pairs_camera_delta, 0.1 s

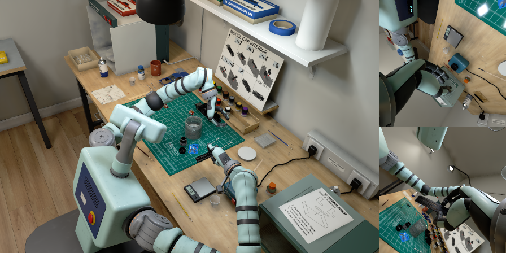R 79 104 1176, -33 2 94, -38 -92 -11, 9, tips 14 24 91, 15 53 92, 5 38 53. L 147 -23 1283, 80 51 31, 44 -86 27, 16, tips 13 -25 105, 21 -53 105, 5 -53 105. Base. Camera 1889, 3 -75 -66

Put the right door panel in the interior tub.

R: position x=+0 y=+0 z=+0 rotation rx=-0.1 ry=-0.1 rz=+0.0 grip=-4 thumb thumb_x=+0 thumb_y=+2 thumb_z=-1 index index_x=+1 index_y=-3 index_z=-1 middle middle_x=+0 middle_y=-1 middle_z=+3 | L: position x=-11 y=+8 z=-22 rotation rx=-8.2 ry=-4.8 rz=+0.6 grip=-1 thumb thumb_x=+0 thumb_y=-1 thumb_z=+0 index index_x=+0 index_y=+0 index_z=+0 middle middle_x=+0 middle_y=+0 middle_z=+0
